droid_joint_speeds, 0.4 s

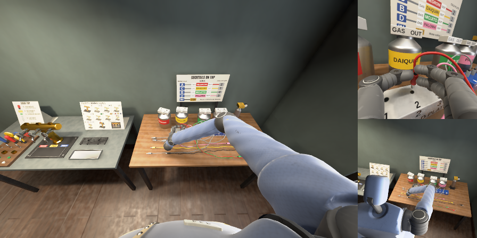R joints 65 10 -122 72 -23 -98 -119, 918 -93 106, 86 -49 -10, -49 -87 7, 2, tips 0 -20 160, 15 2 161, -15 8 163. Torso joints 931. Base. Camera 141 -9 970, 71 -5 -70, -8 -100 0

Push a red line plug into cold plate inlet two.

[-0.02, 0.07, 0.16, 0.07, -0.05, 0.10, -0.07, 1.00, 0.000, 0.000, 0.000, 0.000, 0.000, 0.000, 0.000, 0.000, 0.000, 0.000, 0.000, 0.000, 0.000]
